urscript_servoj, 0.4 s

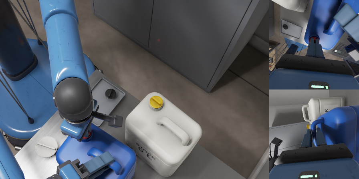R joints 14 45 38 71 -90 165, 697 -154 245, 19 93 -32, 6 -33 -94, 19. L joints -34 52 51 0 -104 -128, 600 -136 247, 0 0 -100, 32 -95 0, 4. Torso joints 758. Camera 867 -271 1135, -26 32 -91, 73 68 3
servoj([0.2488, 0.7869, 0.6558, 1.2458, -1.5778, 2.8819]) # right
rq_move(203) # right
servoj([-0.5949, 0.9160, 0.8933, -0.0015, -1.8074, -2.2264]) # left
rq_move(244) # left
set_torso([0.758])

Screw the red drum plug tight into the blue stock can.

servoj([0.2471, 0.7832, 0.6626, 1.2376, -1.5694, 2.8848]) # right
rq_move(219) # right
servoj([-0.5954, 0.9065, 0.9110, 0.0007, -1.8127, -2.9203]) # left
rq_move(140) # left
